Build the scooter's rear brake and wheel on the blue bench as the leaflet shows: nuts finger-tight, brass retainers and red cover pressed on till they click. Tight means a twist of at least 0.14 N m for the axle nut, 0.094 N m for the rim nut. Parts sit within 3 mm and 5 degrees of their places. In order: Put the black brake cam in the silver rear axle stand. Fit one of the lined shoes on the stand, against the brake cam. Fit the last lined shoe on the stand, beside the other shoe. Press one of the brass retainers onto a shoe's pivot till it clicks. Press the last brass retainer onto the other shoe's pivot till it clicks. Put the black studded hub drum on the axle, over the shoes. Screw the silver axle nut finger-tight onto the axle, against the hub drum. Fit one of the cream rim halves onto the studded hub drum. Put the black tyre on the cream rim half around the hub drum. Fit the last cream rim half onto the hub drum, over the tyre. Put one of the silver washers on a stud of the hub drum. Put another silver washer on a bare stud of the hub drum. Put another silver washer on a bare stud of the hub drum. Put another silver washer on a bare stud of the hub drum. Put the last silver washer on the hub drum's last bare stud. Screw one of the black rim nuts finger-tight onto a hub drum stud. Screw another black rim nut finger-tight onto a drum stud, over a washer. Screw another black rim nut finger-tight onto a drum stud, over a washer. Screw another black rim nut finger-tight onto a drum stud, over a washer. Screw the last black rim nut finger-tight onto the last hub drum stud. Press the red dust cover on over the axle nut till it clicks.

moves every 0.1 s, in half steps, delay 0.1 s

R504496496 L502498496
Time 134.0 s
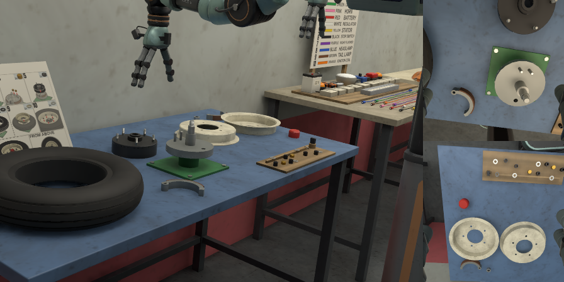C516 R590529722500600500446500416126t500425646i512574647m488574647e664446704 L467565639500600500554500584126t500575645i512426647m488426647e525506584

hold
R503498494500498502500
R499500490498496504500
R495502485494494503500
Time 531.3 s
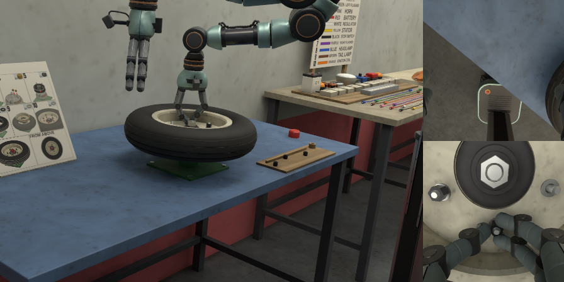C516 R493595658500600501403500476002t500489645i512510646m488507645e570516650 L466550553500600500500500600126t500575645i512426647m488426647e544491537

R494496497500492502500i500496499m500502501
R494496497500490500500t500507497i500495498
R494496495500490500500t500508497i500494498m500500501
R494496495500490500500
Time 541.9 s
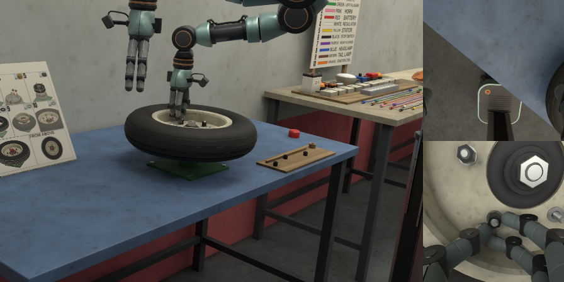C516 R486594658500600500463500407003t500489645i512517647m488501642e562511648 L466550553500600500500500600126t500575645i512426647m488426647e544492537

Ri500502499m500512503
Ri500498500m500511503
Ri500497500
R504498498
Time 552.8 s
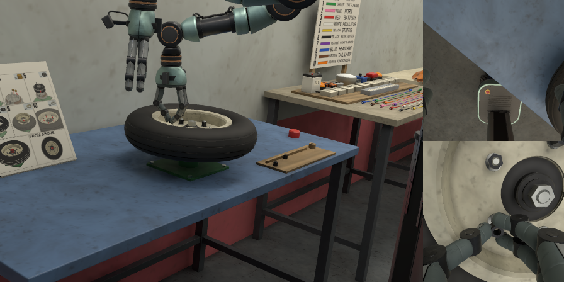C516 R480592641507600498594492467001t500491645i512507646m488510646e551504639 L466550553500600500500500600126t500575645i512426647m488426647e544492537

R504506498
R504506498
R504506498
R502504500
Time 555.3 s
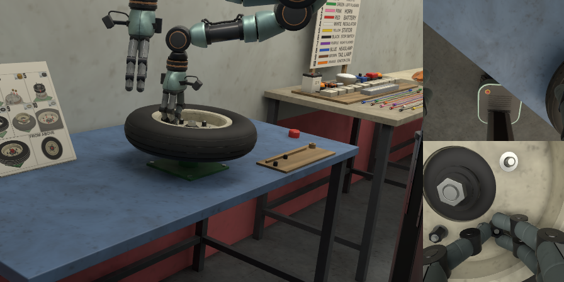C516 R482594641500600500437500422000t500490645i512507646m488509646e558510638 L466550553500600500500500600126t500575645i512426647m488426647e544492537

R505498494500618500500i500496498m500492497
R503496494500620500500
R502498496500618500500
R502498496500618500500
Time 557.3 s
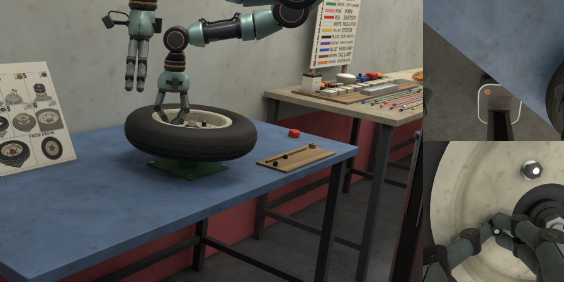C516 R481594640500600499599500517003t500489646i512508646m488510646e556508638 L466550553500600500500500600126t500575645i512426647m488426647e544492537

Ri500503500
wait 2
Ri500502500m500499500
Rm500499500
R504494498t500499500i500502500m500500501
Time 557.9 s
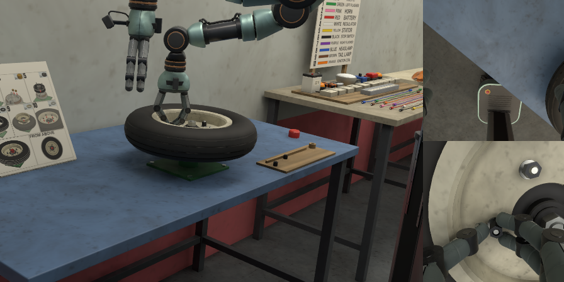C516 R481594640500600499599500517008t500487646i512512646m488512646e556508638 L466550553500600500500500600126t500575645i512426647m488426647e544492537

Rm500501500
Rm500501500
hold
hold
R504490498502454500500
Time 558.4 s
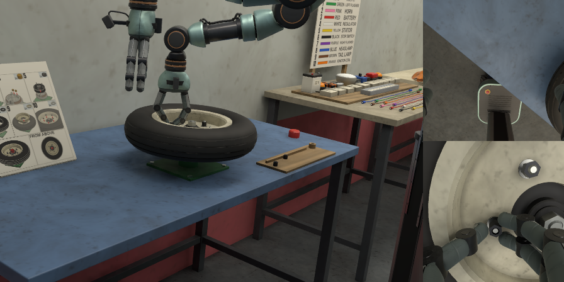C516 R481594640500600499598500517010t500486646i512513646m488513646e557509638 L466550553500600500500500600126t500575645i512426647m488426647e544492537

R504484496500406500500
R507484495500384500500
R506486497500382502500
R506492497500384500500
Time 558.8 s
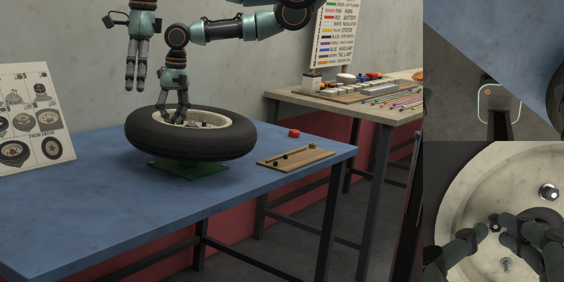C516 R481591640500600500562500579010t500486646i512513646m488513646e559510638 L466550553500600500500500600126t500575645i512426647m488426647e544492537

R506494499500382500500
R504496498500384500500
R506498501500382500500
R506498501500382500500
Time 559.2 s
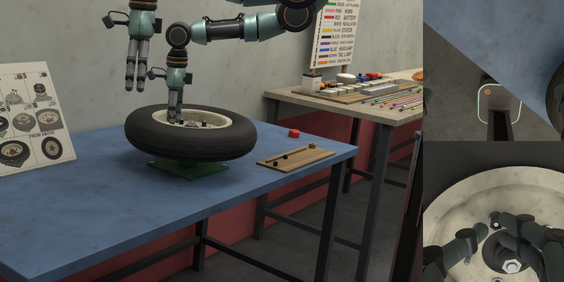C516 R482591640500600500483500599010t500486646i512513646m488513646e559511638 L466550553500600500500500600126t500575645i512426647m488426647e544492537

R506496501500382500500
R506496501500384500500
R506496501500384500500
R504498502498382500500
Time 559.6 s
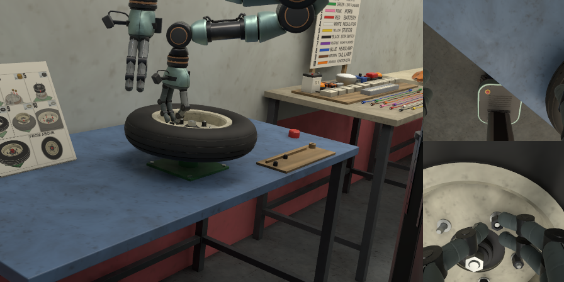C516 R483591640500600500415500553010t500486646i512513646m488513646e560511638 L466550553500600500500500600126t500575645i512426647m488426647e544492537

R504498502498382500500
R504498502500380500500
R504498502500380502500
R502498502500382502500
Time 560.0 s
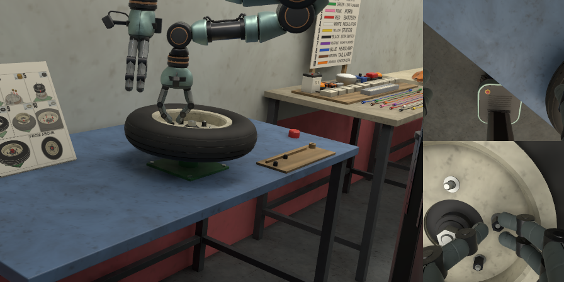C516 R483591641500600500404500473010t500486646i512513646m488513646e560511638 L466550553500600500500500600126t500575645i512426647m488426647e544492537

R502496502500382500500
R500496502500382500500
R500496502500382500500
R500498500500384500500
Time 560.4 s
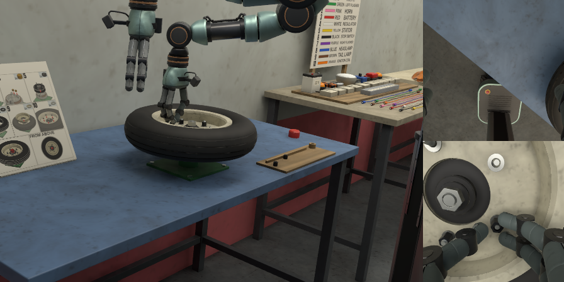C516 R482591641500600499456500410010t500486646i512513646m488513646e560511639 L466550553500600500500500600126t500575645i512426647m488426647e544492537

R500498500500382500500
R498496498500384502500
R498496498500382502500
R500496498500382500500
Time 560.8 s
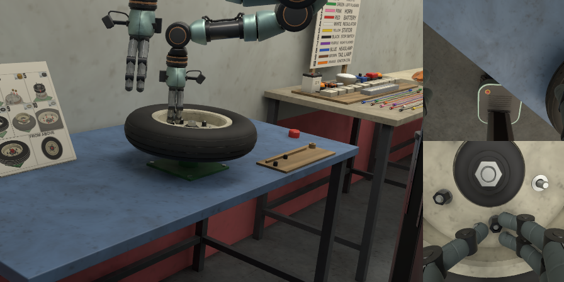C516 R482591641500600499538500408010t500486646i512513646m488513646e559510639 L466550553500600500500500600126t500575645i512426647m488426647e544492537

R500498498500384500500
R500502496500382502500
R502506496500390502500
R504510498500430500500
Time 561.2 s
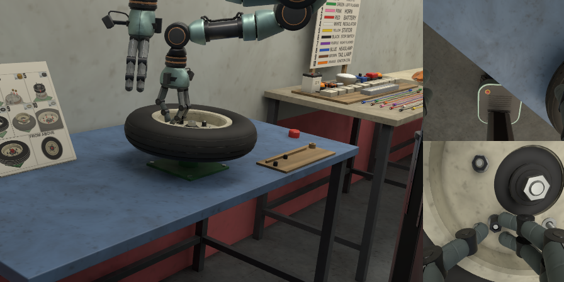C516 R481592641500600500593500464010t500486646i512513646m488513646e558510639 L466550553500600500500500600126t500575645i512426647m488426647e544492537

R502510498500470500500t500503500i500497500m500497500
R502506498t500504498i500498499m500498499
Rt500508497i500495498m500495498
Rt500512495i500492497m500492497
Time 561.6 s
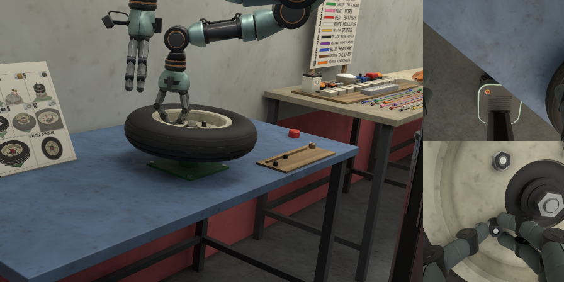C516 R481594641500600500597500476005t500488645i512510646m488511646e557509638 L466550553500600500500500600126t500575645i512426647m488426647e544492537

Rt500511495i500492497m500492497
Rt500511495m500492497
Rt500511495m500492497
hold
hold
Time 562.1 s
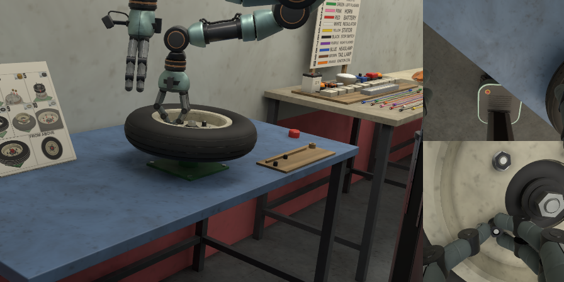C516 R481594641500600499597500476003t500489645i512508645m488510646e557509638 L466550553500600500500500600126t500575645i512426647m488426647e544492537

R506496499500546500500
R506496501500592500500
R508496501500616500500i500497499m500492497
R508496501500620500500
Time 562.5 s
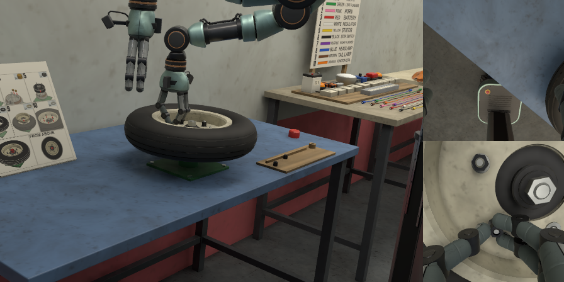C516 R481594641500600499573500431002t500489645i512507645m488510646e557509639 L466550553500600500500500600126t500575645i512426647m488426647e544492538

R508496501500618498500
R508496499500620498500
R508496499500620500500
R508496499500618500500
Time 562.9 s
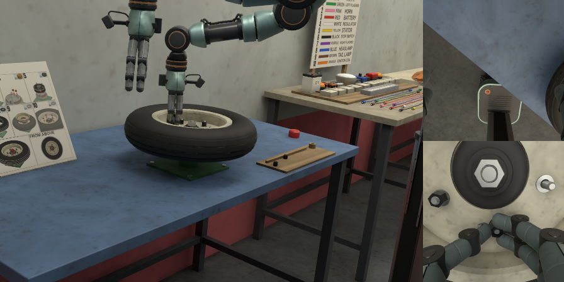C516 R482594641500600500497500400002t500490644i512507645m488510646e558510639 L466550553500600500500500600126t500575645i512426647m488426647e544492538

R508496497500616500500t500511495m500491496
R506496497500616498500
R506496497500618498500
R505496494500616500500
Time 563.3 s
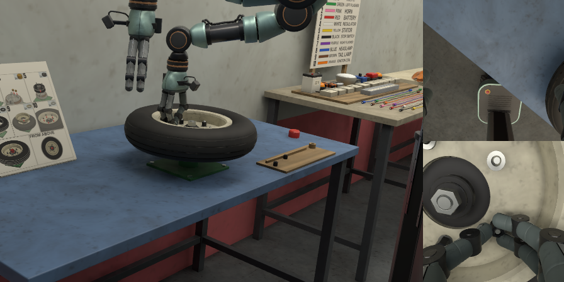C516 R482594641500600499424500435001t500491644i512507645m488510646e559510639 L466550553500600500500500600126t500575645i512426647m488426647e544492538

R505496494502618500500t500508496
R504496496500620500500
R502496496500618500500
R502496496500618500500t500508497
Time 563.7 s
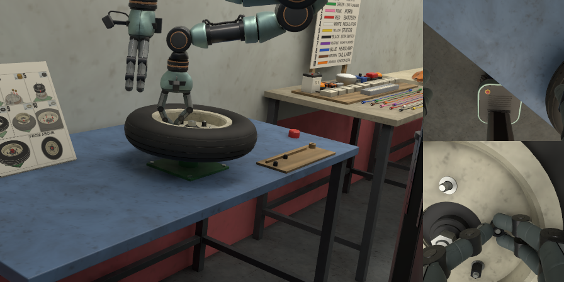C516 R483594640500600499401500514001t500491644i512508645m488510646e559511638 L466550553500600500500500600126t500575645i512426647m488426647e544492537

R502496496500616500500
R502496498500620500500
R502498498500618500500
R502498500502618500500
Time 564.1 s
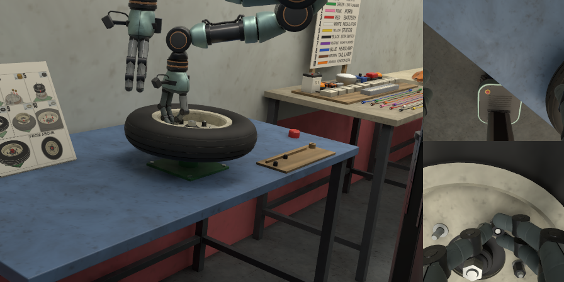C516 R482594639500600499443500582001t500491644i512508645m488510645e559510638 L466550553500600500500500600126t500575645i512426647m488426647e544492537

R502496500500618500500t500507497i500497499m500492497
R502498500500618500500t500506497
R502498502500618498500i500498500
R504498502500616498500t500506498m500493498
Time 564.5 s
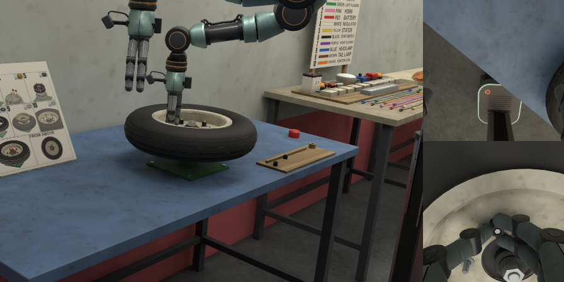C516 R481594639500600500523500597001t500490645i512507645m488509645e557509638 L466550553500600500500500600126t500575645i512426647m488426647e544492537

R504498502500618500500i500499500m500494498
R504498502500620500500t500506498
R504498502500618500500t500505498i500501500m500496498
R506498503500610498500t500503499m500497499
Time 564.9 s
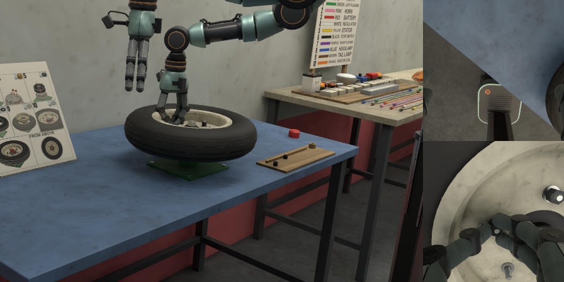C516 R481594640500600500588501548001t500490645i512507645m488509646e557509638 L466550553500600500500500600126t500575645i512426647m488426647e544492538

R506498501500572498500t500501499m500499499
R506498499500530500500t500499500m500501500
R506498499t500498500i500502500m500502500
Ri500503500m500502500
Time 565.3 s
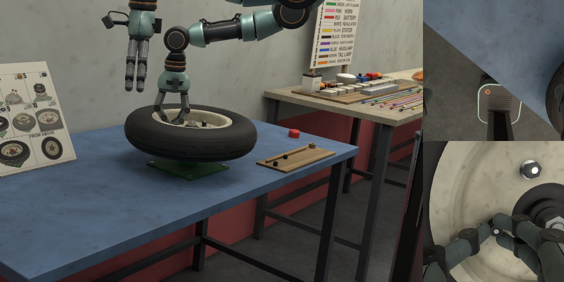C516 R481594640500600500599500517004t500488645i512508645m488510646e557509638 L466550553500600500500500600126t500575645i512426647m488426647e544492538

Rm500502500
Rm500501500
R502496498500492500500
R502490498500454500500
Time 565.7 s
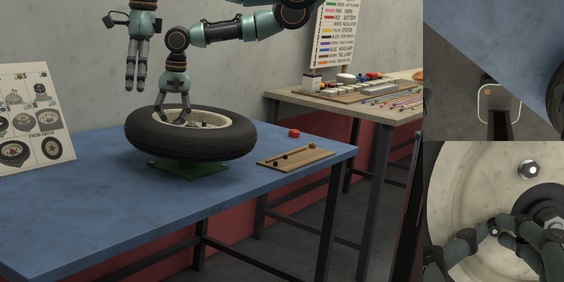C516 R481594640500600500598500519008t500486646i512511645m488512646e557509638 L466550553500600500500500600126t500575645i512426647m488426647e544492538

R504484496500410500500
R506482497500386500500
R506484497500382500500
R504490496500382500500t500499499i500501500
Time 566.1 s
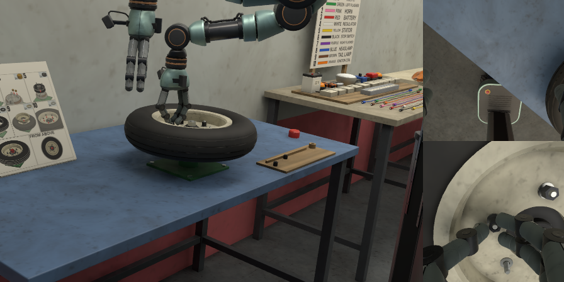C516 R481591640500600500562500579007t500487645i512511645m488512646e558510638 L466550553500600500500500600126t500575645i512426647m488426647e544492537

R506496497500382500500t500499500i500502501
R506498499500380502500m500501501
R506498501500382502500
R504496500500380500500
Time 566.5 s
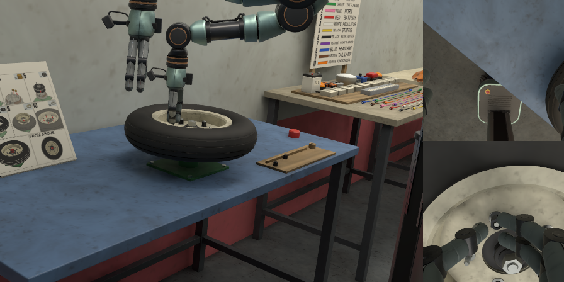C516 R482591640500600500482500598010t500486645i512512646m488513647e560511638 L466550553500600500500500600126t500575645i512426647m488426647e544492537

R506496501500384500500
R506496501500384500500i500501500
R506498503500380500500
R504498502500380500500
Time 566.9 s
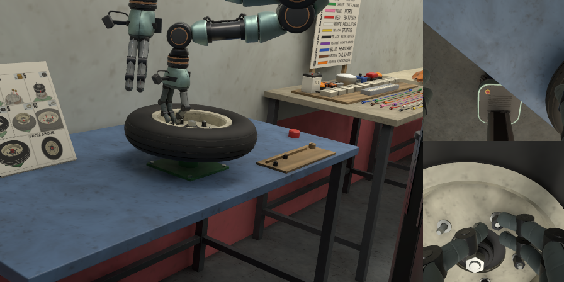C516 R483591640500600500416500553010t500486645i512513646m488513647e560511638 L466550553500600500500500600126t500575645i512426647m488426647e544492537

R504498502500382500500
R504496502500382500500
R502496502500382500500
R502498502500382500500
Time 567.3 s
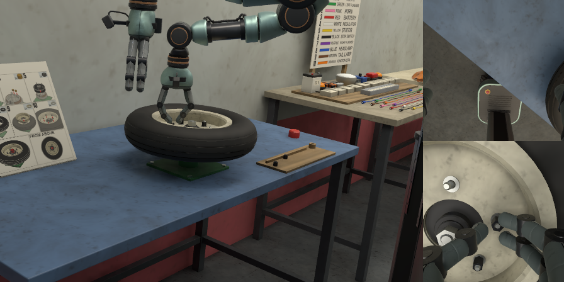C516 R483591641500600500404500472010t500486645i512513646m488513647e560511638 L466550553500600500500500600126t500575645i512426647m488426647e544492537

R502498502500382500500
R500496502500382500500
R500496502500384500500
R500498500500382500500
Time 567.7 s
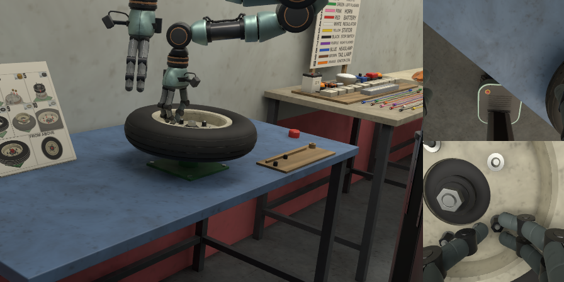C516 R482591641500600500456500410010t500486645i512513646m488513647e559511639 L466550553500600500500500600126t500575645i512426647m488426647e544492537

R500498500500382500500
R498496498500380500500
R498496498500382500500
R500496498498380500500
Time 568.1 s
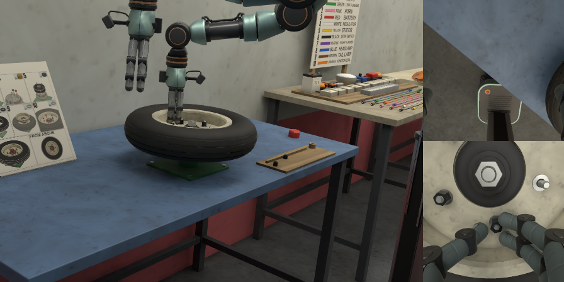C516 R481591641500600500537500407010t500486645i512513646m488513647e558510639 L466550553500600500500500600126t500575645i512426647m488426647e544492537

R502498498498382500500
R502502496500384502500
R502506496500390502500
R502510496500428500500
